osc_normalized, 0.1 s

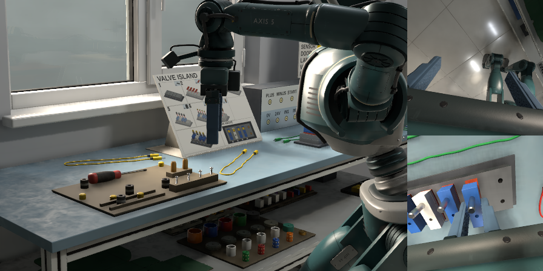R -39 -799 82, 0 -1 -100, -64 -77 0, 21. L 348 370 259, 0 0 -100, 0 -100 0, 110. Base. Camera 287 1441 475, 7 -98 -21, -100 -8 1

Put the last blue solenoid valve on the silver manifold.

[0.001, -0.006, -0.013, 0.000, 0.000, 0.000, 0.99, 0.000, 0.000, 0.000, 0.000, 0.000, 0.000, -1.00, 0.000, 0.000, 0.000]
